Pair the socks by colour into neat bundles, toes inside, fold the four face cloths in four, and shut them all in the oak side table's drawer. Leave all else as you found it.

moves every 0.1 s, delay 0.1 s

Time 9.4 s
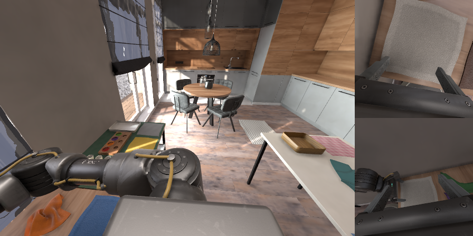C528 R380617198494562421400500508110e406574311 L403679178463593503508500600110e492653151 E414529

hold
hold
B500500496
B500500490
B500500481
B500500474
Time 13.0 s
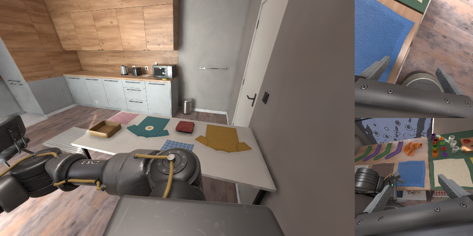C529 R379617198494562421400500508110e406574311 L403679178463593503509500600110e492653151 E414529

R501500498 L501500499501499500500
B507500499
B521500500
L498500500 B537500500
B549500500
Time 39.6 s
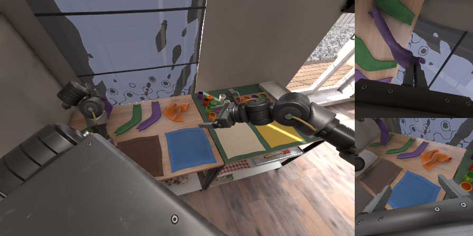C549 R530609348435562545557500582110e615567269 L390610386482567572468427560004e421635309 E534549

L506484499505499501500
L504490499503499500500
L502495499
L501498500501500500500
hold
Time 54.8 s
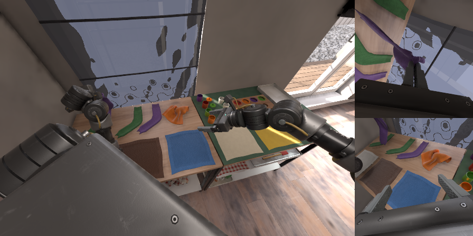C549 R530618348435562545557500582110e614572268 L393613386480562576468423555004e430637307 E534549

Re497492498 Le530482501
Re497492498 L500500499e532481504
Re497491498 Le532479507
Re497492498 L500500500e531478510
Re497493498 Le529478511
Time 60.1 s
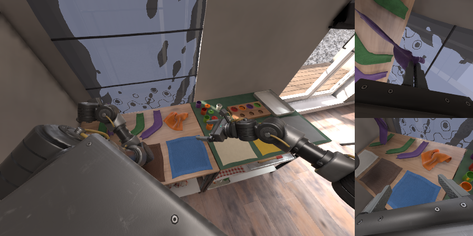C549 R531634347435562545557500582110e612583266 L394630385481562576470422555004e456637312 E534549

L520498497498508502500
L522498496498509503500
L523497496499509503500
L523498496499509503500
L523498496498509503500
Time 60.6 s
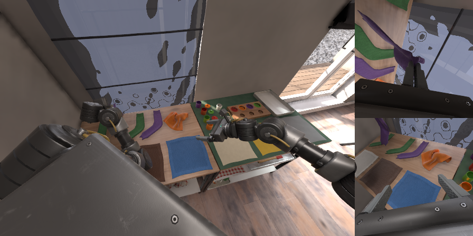C549 R531634347435562545557500582110e612583266 L405629383489563577481423561004e455640305 E534549

L524499495498509503500
L522499494498509503500
L523499495499510502500
L523499495498510502500e499503491
L524500495498510503500e498503490
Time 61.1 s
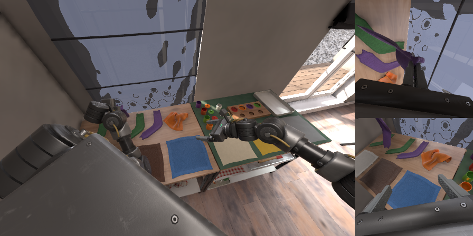C549 R531634347435562545557500582110e612583266 L417628381498565576495424565004e455642299 E534549

L522500494498509503500e499503490
L522500494498509503500
L522500494498510503500
L523501493498510503500
L522502493498510502500
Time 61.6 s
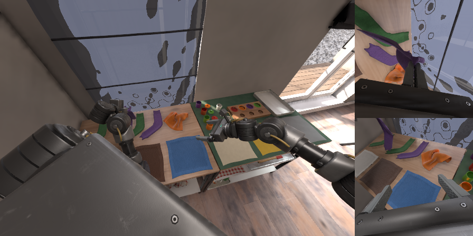C549 R531634347435562545557500582110e612583266 L428628378507568573511427568004e455644294 E534549

L522502493498510503500
L522501493498510503500
L522502492498510503500
L522502492498510503500
L521502492498509503500
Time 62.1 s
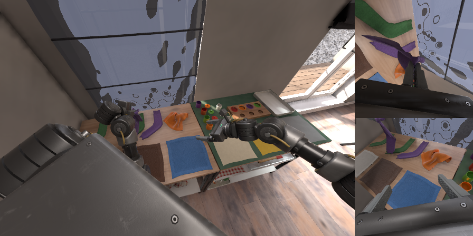C549 R531634347435562545557500582110e612583266 L439630374515572568526431567004e456644290 E534549

L518502493498508502500
L516502494499507502500
L512502495499506501500
L508501497499504501500
L504500498
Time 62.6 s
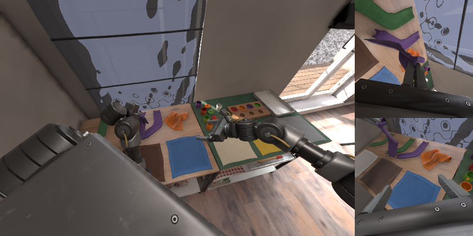C549 R531634347435562545557500582110e612583266 L447631371521574564537433565004e457645288 E534549

hold
L500500500
hold
hold
hold
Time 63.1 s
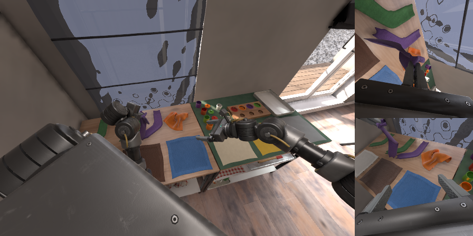C549 R531634347435562545557500582110e612583266 L448631371521574564537434565004e457645288 E534549

hold
hold
hold
hold
hold
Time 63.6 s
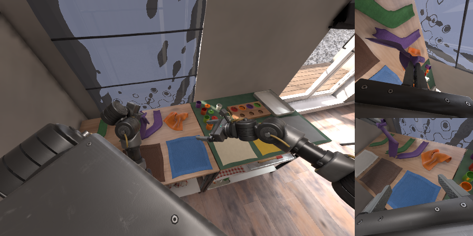C549 R531634347435562545557500582110e612583266 L448631371521574564537434565004e457645288 E534549

hold
hold
hold
hold
hold
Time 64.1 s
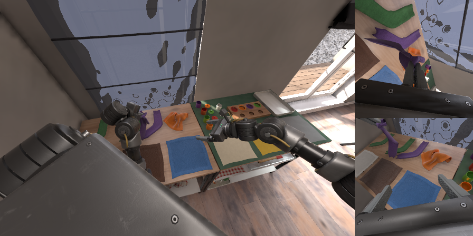C549 R531634347435562545557500582110e612583266 L448631371521574564537434565004e457645288 E534549

hold
hold
hold
hold
hold
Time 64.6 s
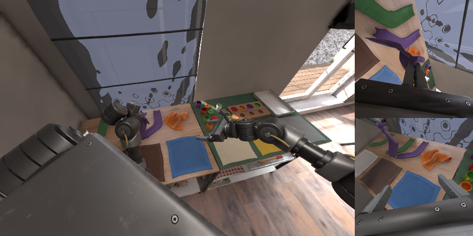C549 R531634347435562545557500582110e612583266 L448631371521574564537434565004e457645288 E534549

hold
hold
L498502500500501501500
L497504502
L495506504499502502500
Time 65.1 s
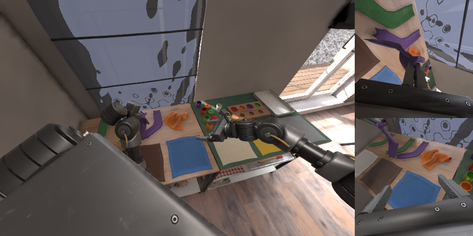C549 R531634347435562545557500582110e612583266 L447631371521574564538434565004e457645288 E534549

L494508505499502502500
L494510507499502503500
L495512508499502503500
L499512509499502502500
L502512509499501501500
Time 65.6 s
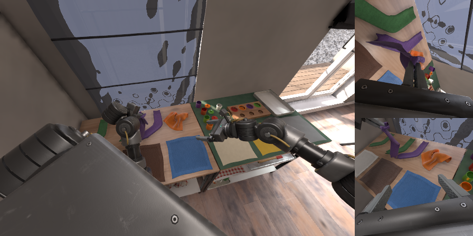C549 R531634347435562545557500582110e612583266 L445637375520576561543437564004e458644290 E534549

L506511510
L508511510
L509511510
L508511510499500500500
L508511511498499501500
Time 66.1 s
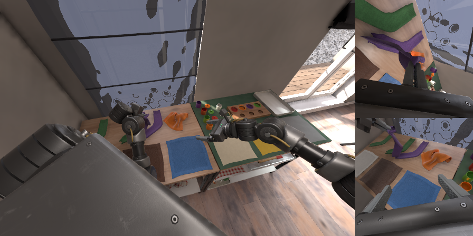C549 R531634347435562545557500582110e612583266 L449643380520577561544438565004e463643291 E534549

L507511511497499501500
L506510510497499501500
L507510510497499501500
L508510510496498501500
L508510510496498501500
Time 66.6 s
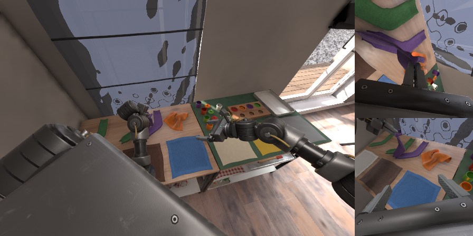C549 R531634347435562545557500582110e612583266 L453648386517581556543442570004e459644292 E534549

L507509510497499501500
L507509511497499501500
L507507510497499501500
L506507508497499501500
L505505505
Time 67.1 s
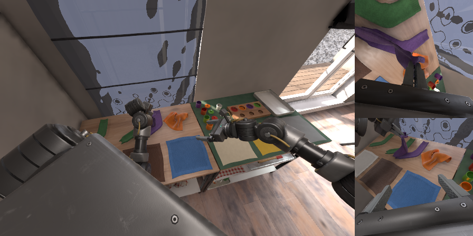C549 R531634347435562545557500582110e612583266 L456653391514584552542447574004e454643296 E534549

L504503504499500500500
hold
hold
hold
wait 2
L500501501
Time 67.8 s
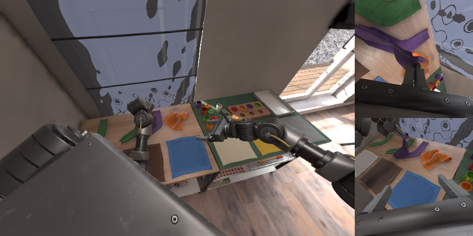C549 R531634347435562545557500582110e612583266 L457654392514585551542448574004e455643297 E534549

L501503504499499500500
L503505507498498500500
L504507509498497500500
L504508511498497500500
L505510512497496500500
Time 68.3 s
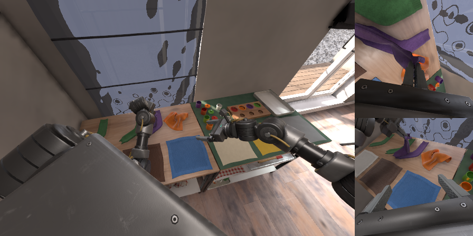C549 R531634347435562545557500582110e612583266 L458656395512586549540450577004e454642300 E534549

L506510513497496500500
L505511513497496500500
L506511513497496499500
L506511513497496499500
L506510513497496500500
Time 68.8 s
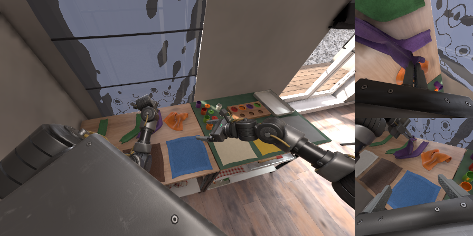C549 R531634347435562545557500582110e612583266 L461662402510589545533454582004e455640307 E534549

L506510513497496500500
L505509512498497500500
L504507510498497499500
L503505507498498500500
L502503505
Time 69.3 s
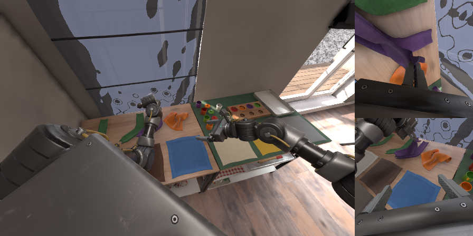C549 R531634347435562545557500582110e612583266 L464666408508590542529458586004e458637312 E534549

hold
hold
L500500500500499500500
hold
hold
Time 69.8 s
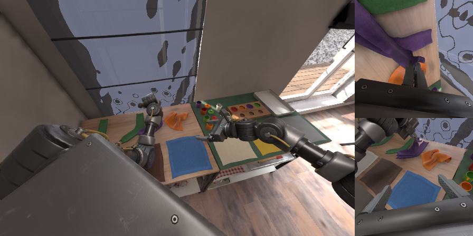C549 R531634347435562545557500582110e612583266 L464667408507591542528458586004e458636313 E534549

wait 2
L500501500499499499500
L500503501499497499500
L499505502499495499500
L499506503499493499500
L498507504498490498500
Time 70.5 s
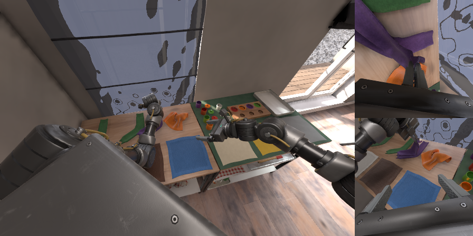C549 R531634347435562545557500582110e612583266 L464669409506591541522459589004e458636314 E534549

L498509504498489497500
L498510504498488497500
L499510504498488497500
L499509505498488498500
L498510505498488498500
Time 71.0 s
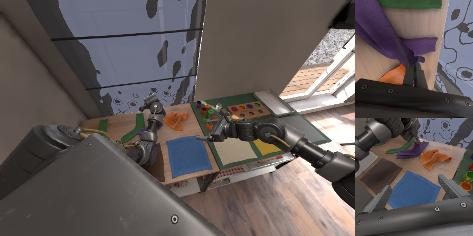C549 R531634347435562545557500582110e612583266 L463674412502592538501462592004e461634317 E534549

L498510505498488497500
L498510504497489497500
L499509503498490498500
L499507503498491498500
L499505502499493498500
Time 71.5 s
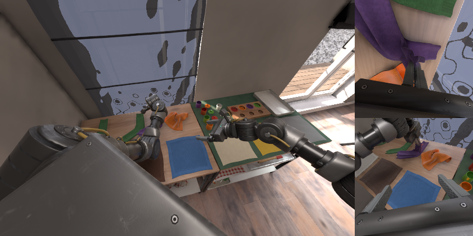C549 R531634347435562545557500582110e612583266 L462679414499594535482466592004e464631321 E534549

L499503502499496499500
L500502501500498500500
hold
hold
hold
hold
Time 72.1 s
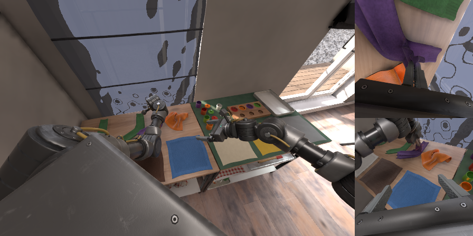C549 R531634347435562545557500582110e612583266 L462680414499594534478466592004e465630322 E534549

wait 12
L499500501499500500500
L499502503498500500500
L498503505497500499500
L497505507496500499500
L496506509495500499500
L496508509494500500500
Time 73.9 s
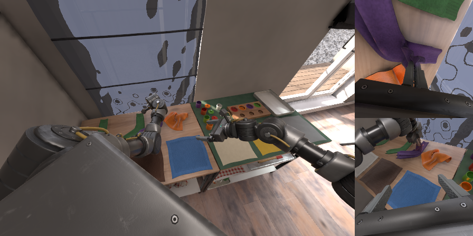C549 R531634347435562545557500582110e612583266 L461682417499596529478471593004e465626328 E534549

L495508510494500500500
L495508510494500499500
L495508510494500499500
L495509510495500499500
L496509510497500500500
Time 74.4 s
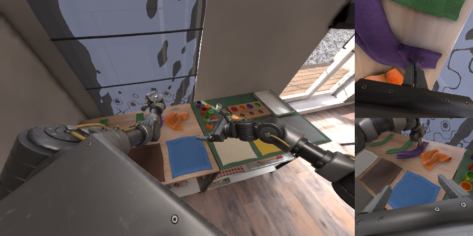C549 R531634347435562545557500582110e612583266 L459686422500598519478481596004e463616339 E534549

L497509510
L497508509
L497507507
L498506505
L499504503
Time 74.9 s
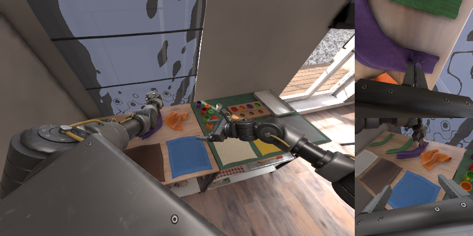C549 R531634347435562545557500582110e612583266 L457691426500598517478483596004e460609346 E534549

hold
hold
hold
hold
L499500501500500500510
L499500503500499500516
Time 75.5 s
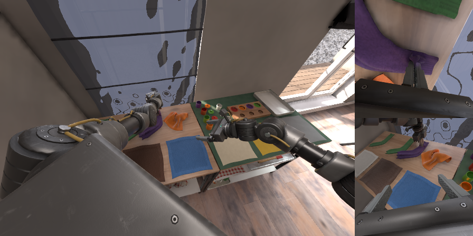C549 R531634347435562545557500582110e612583266 L457691427500598517478483596004e460608347 E534549

L499499504
L499499503500500500515
L499499503
L499499503500500500509
L499498503
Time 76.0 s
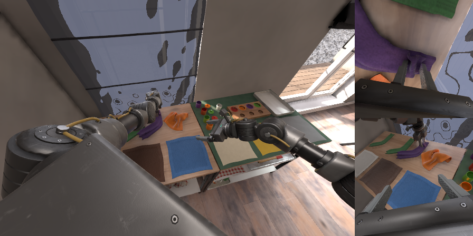C549 R531634347435562545557500582110e612583266 L457691429500598518478483596038e458604350 E534549

L499499502500500500508
L499499503
L499499503500500499509e494494505
L499498503e495495504
L499499503e495495504
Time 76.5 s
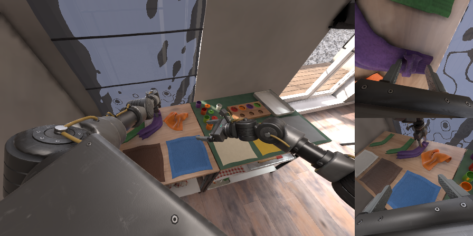C549 R531634347435562545557500582110e612583266 L456691430500598517477483596055e456601352 E534549

L500499502e496496503
Le498498501
hold
hold
hold
L500496499500501501500e505509494
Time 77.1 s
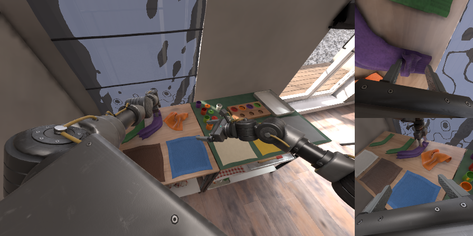C549 R531634347435562545557500582110e612583266 L456690431501598517477483596055e455600353 E534549

L500492496500502501497e511518488
L501486492500502501500e514527482
L501482489500503501494
L501482486500505501500
L499484484499507502500
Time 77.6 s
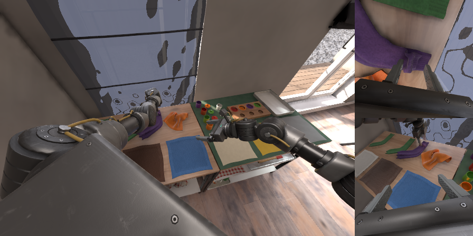C549 R530634347435562545557500582110e612583266 L456684428500598518482483597049e460612344 E534549

L497488482499509502500
L496490481499511502500
L494492479499513502500
L492493478499514502500
L490494477499513502500
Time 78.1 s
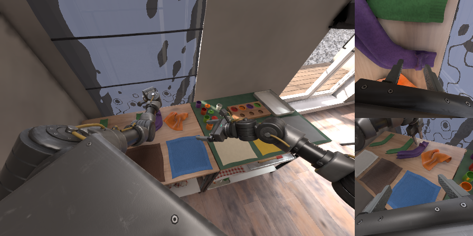C549 R531634347435562545557500582110e612583266 L454678418500599516500484599049e456624333 E534549

L490494477499513502497
L489495477499513502497
L488497477498513502500
L488498477498513502500
L489498478499513502500
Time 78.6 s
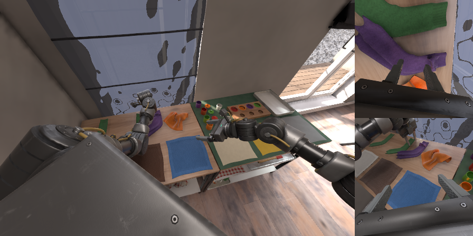C549 R531634347435562545557500582110e612583266 L448676406500599515524486596049e447632323 E534549

L490499478499513502500
L490501477498513502500
L490503478497512501500
L491504478497512501500
L491505478497513501500
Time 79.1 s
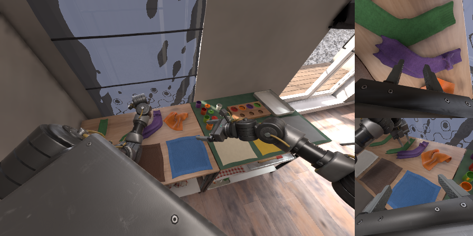C549 R531634347435562545557500582110e612583266 L443676395500599512545489589046e442637313 E534549

L491506478497513501500
L490507479497512501500
L490508479498512502500
L491508481498511502500
L493507483498510501500
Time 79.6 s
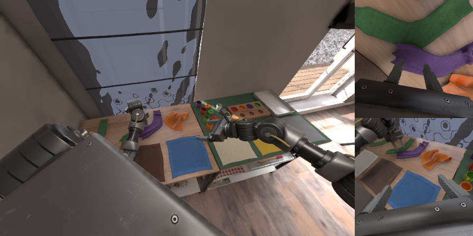C549 R531634347435562545557500582110e612583266 L438680384500600508564494577046e439640304 E534549

L495506488498507500500
L497505492499505500500
L498502496
hold
hold
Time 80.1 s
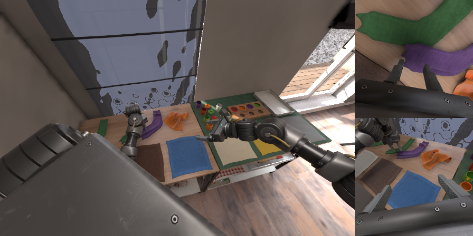C549 R531634347435562545557500582110e612583266 L436682379500600506571496570046e439642301 E534549

hold
L501503502499500500500
L501506503498500500496
L502510505497500500500
L502513506497500500495
L502515505497500500500
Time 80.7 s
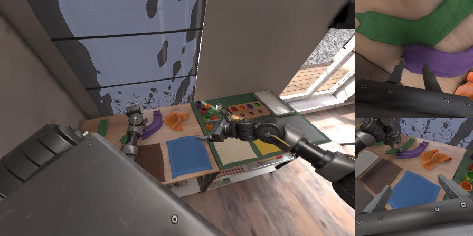C549 R531634347435562545557500582110e612583266 L437685381500600502571498570040e440641304 E534549

L501515504498500500500
L501513502
L501509501
L500504500
hold
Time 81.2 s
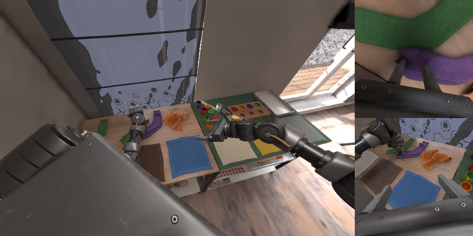C549 R531634347435562545557500582110e612583266 L437691382500600500571500570040e442640306 E534549

L500500500
hold
hold
L500501500
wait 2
L500500500
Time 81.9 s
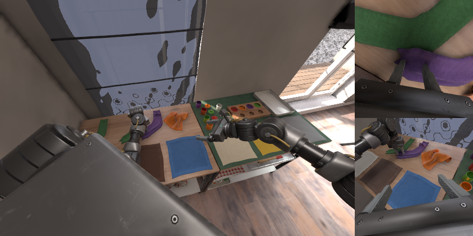C549 R531634347435562545557500582110e612583266 L437692382500600500571500570040e442640306 E534549

hold
hold
L500500500
L500501500
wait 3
L500501500
hold
hold
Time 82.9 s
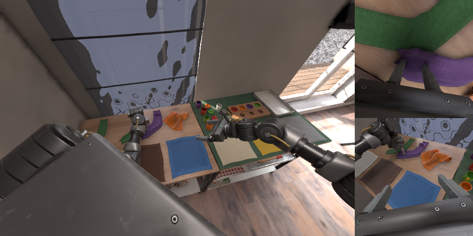C549 R531634347435562545557500582110e612583266 L437693383500600500571500570040e443640306 E534549

hold
L500501499
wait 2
L500501500
hold
L500500500
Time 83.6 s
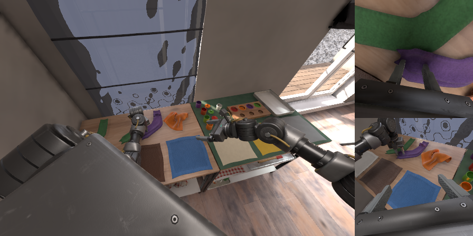C549 R531634347435562545557500582110e612583266 L437693382500600500571500570040e443640306 E534549

hold
L500500500
L500501500
hold
L500501500
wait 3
L502500498
L504500496
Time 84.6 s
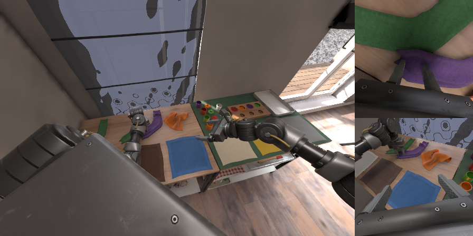C549 R531634347435562545557500582110e612583266 L437693383500600500571500570040e443640306 E534549

L505501495
L504501495
L504500495
L505500495499500500500
L505501495
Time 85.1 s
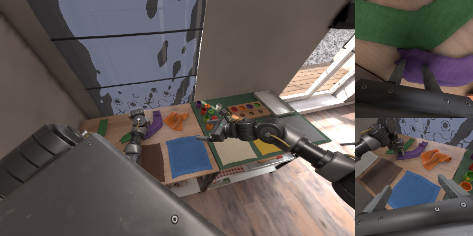C549 R531634347435562545557500582110e612583266 L439693380500600500571500570040e443641304 E534549

L505500495
L504500495
L504500496
hold
L501501499
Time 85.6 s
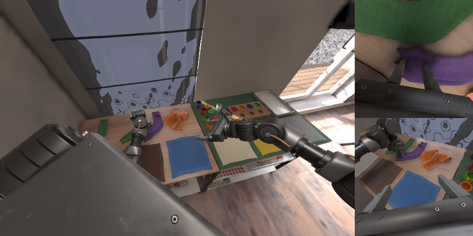C549 R531634347435562545557500582110e612583266 L442693378500600500571500570040e443642302 E534549

hold
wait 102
L500497500501502501500
L500494500501504502503
L500491500502508502500
L500489500503511502505
